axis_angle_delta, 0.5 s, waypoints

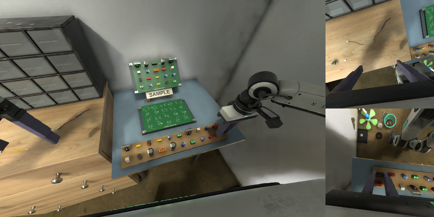R 349 -311 890, 1 0 -100, -10 99 0, 29. L 330 350 1036, 0 0 -100, 0 -100 0, 128. Base. Head -8 49. Camera 147 -11 1330, 65 -9 -75, -14 -99 0

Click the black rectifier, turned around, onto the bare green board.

right position: 5.9 6.4 3.3; rotation: 0.00 0.00 -1.00 54.1; gripper: 0.0
left position: 0.0 0.0 0.0
base: 0.0 0.0 0.0
